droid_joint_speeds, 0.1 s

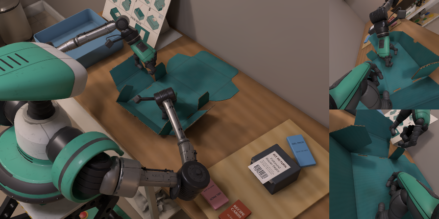R joints 68 39 -67 108 53 -62 19, 521 -25 -1, 0 -1 -100, 71 70 -1, 29, tips 16 17 107, 16 77 107, 6 44 74, -10 40 66, -22 39 60. L joints 77 39 -54 84 95 -81 -49, 569 118 93, 2 0 -100, -7 100 0, 20, tips 17 -22 106, 17 -70 107, 6 -44 73, -10 -40 63, -21 -39 57. Torso joints 167. Base. Camera -132 -768 1157, 43 49 -76, 70 -72 -6

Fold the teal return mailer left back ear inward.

[0.03, 0.01, 0.02, 0.03, 0.01, -0.03, 0.01, 0.66, 0.000, 0.000, 0.000, 0.000, 0.000, 0.000, 0.000, 0.000, 0.000, 0.000, 0.000, 0.000, 0.000, 0.000, 0.000, 0.43, -0.44, -0.23, -1.01, 0.02, 0.10, -0.56, 0.80, 0.000, 0.000, 0.000, 0.000, 0.000, 0.000, 0.000, 0.000, 0.000, 0.000, 0.000, 0.000, 0.000, 0.000, 0.000, -0.011, 0.000, 0.000, 0.00]
